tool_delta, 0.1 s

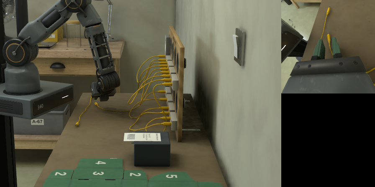R -175 505 1966, -28 51 81, 95 0 32, 23. Base. Camera 568, 0 25 97, 100 -1 0

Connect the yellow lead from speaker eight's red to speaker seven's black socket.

R500499530501500499500 B500500500
